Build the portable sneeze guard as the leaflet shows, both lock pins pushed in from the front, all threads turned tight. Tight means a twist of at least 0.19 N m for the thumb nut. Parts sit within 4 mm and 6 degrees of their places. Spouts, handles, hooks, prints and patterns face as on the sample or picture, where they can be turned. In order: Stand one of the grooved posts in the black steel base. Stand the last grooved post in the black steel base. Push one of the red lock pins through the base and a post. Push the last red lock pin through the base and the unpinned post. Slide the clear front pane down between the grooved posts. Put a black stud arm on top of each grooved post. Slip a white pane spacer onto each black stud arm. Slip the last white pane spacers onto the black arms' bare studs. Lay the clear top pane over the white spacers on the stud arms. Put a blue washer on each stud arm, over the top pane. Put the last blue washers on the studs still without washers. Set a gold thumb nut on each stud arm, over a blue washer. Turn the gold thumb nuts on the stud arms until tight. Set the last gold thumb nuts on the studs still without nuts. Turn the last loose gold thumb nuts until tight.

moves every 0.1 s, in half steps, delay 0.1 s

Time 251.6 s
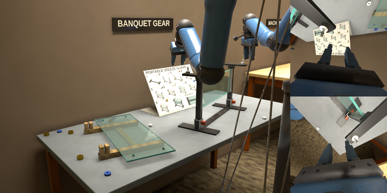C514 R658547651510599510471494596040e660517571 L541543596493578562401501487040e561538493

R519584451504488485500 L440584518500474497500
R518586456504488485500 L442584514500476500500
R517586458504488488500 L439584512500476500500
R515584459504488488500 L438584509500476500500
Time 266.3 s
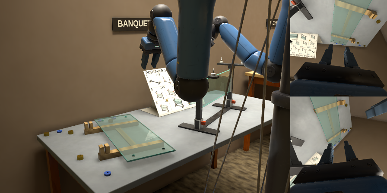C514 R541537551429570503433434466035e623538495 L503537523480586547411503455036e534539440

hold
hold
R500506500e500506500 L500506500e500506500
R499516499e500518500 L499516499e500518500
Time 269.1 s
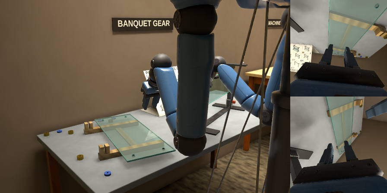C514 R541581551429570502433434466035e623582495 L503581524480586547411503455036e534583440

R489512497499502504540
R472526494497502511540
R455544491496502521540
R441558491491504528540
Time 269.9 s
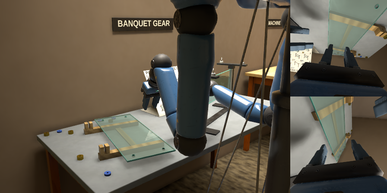C514 R523598550412547498455414476075e626583490 L503581524480586547411503455036e534583440

R453556521484500532500
R455556522484502530500
R459552521484502527500
R463544520486500523500
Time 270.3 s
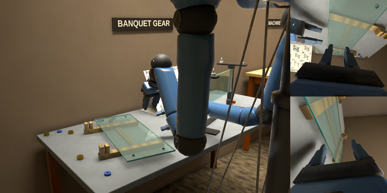C514 R513611555403525494476404487076e621582497 L503581524480586546411503455036e534583440

R473532518490500516500
R483518511493500510500
R493508504
hold
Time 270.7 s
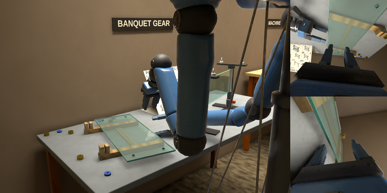C514 R508617558401513492487401494076e613578505 L503581524480586546411503455036e534583440

hold
hold
R489502500500502500500
R479502498
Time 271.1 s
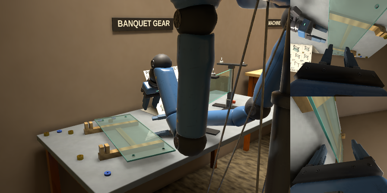C514 R508617558401513492487401494076e613578506 L503581524480586547411503455036e534583440

R470500498
R465500498
R463502497
R463502497
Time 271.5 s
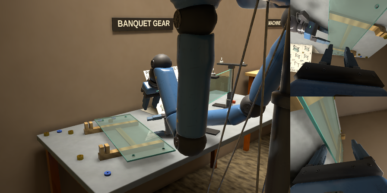C514 R502617558401513493487401494076e609577508 L503581524480586546411503455036e534583440

R467500498
R476500498500502500460
R486500500500502500460
R494500500500500500460
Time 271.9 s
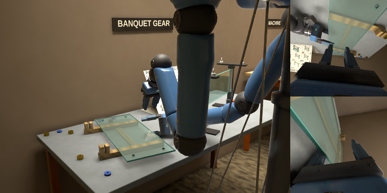C514 R494618557401513494487401495076e604574511 L503581524480586546411503455036e534583440

R499500499500500500460
R499496501500500500460
R500496500500500500460
R500496500500500500469
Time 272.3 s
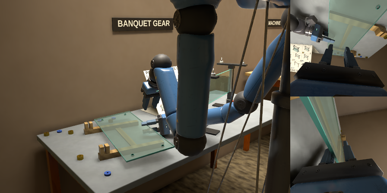C514 R494618557401513494487401495023e603574511 L503581524480586546411503455036e534583440

hold
hold
R500484500500500503500
R500464500497498506500
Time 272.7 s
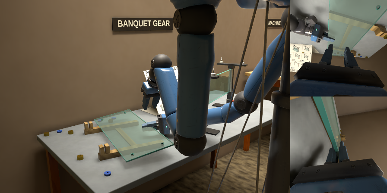C514 R494618557401513494488401495010e603574511 L503581524480586546411503455036e534583440

R500436500496498513500
R503412500496500521500
R504412504498506521500
R504426513501512516500
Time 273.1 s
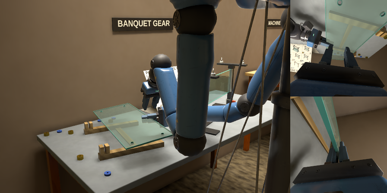C514 R494604558400506494494400498010e606576509 L503581524480586546411503455036e534583440

R503444523507520507500
R504456533513526501500
R511458540517530500500
R517456543514530500500
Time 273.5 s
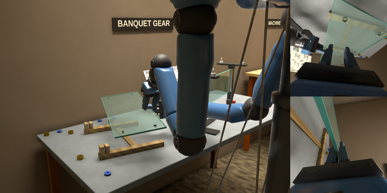C514 R495595563401505510494400493010e610578503 L503581524480586546411503455036e534583440

R521452550513530501500
R524448552514530503500
R528440557516530504500
R529434558516528507500
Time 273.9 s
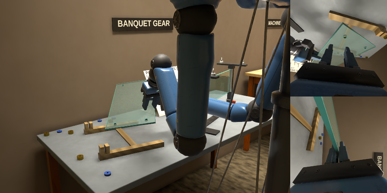C514 R500585576408506538487402484010e613580500 L503581524480586546411503455036e534583440

R529422558513526510500
R529416552511522511500
R529408544510516513500
R530404536504512513500
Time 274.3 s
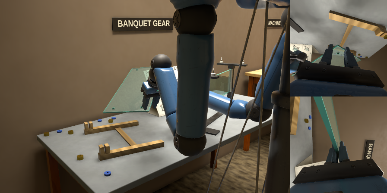C514 R506571590417499556487403479010e613579501 L503581524480586546411503455036e534583440

R535400527497508514500
R541398516494506514500
R552402505490504516500
R564410502486504514500
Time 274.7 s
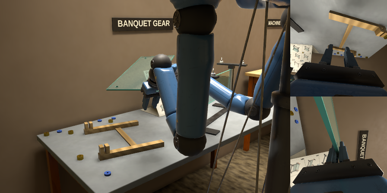C514 R515551596421498561492401486010e612579504 L503581524480586546411503455036e534583440

R575422499486504511500
R585430498487504510500
R592444502491504508500
R598456508496506507500
